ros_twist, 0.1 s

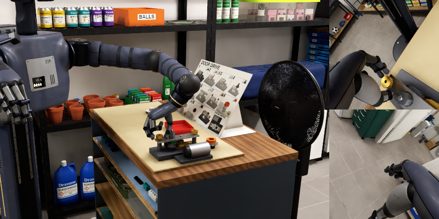R 455 -354 306, 0 0 -100, 100 0 0, 96, tips 15 -12 123, 21 106 124, 4 106 125, -13 107 122, -28 104 102. L 513 180 96, 0 -2 -100, 83 55 -1, 31, tips 15 -24 124, 23 -70 125, 6 -70 125, -10 -40 66, -21 -39 60. Base. Camera 1283 -882 590, -55 78 -29, 82 58 0

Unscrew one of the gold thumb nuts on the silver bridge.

right_twist: {linear: {x: 0.000, y: 0.000, z: 0.000}, angular: {x: 0.00, y: 0.00, z: 0.00}}
right_gripper: {position: 0.096}
right_thumb: {thumb_x: 0.000, thumb_y: 0.000, thumb_z: 0.000}
right_index: {index_x: 0.000, index_y: 0.000, index_z: 0.000}
right_middle: {middle_x: 0.000, middle_y: 0.000, middle_z: 0.000}
right_ring: {ring_x: 0.000, ring_y: 0.000, ring_z: 0.000}
right_little: {little_x: 0.000, little_y: 0.000, little_z: 0.000}
left_twist: {linear: {x: -0.001, y: -0.003, z: -0.001}, angular: {x: -0.02, y: 0.01, z: -1.06}}
left_gripper: {position: 0.016}
left_thumb: {thumb_x: -0.001, thumb_y: -0.046, thumb_z: 0.000}
left_index: {index_x: 0.000, index_y: 0.050, index_z: 0.000}
left_middle: {middle_x: 0.000, middle_y: 0.017, middle_z: 0.000}
left_ring: {ring_x: 0.000, ring_y: 0.000, ring_z: 0.000}
left_little: {little_x: 0.000, little_y: 0.000, little_z: 0.000}
cmd_vel: {linear: {x: 0.000, y: 0.000}, angular: {z: 0.00}}
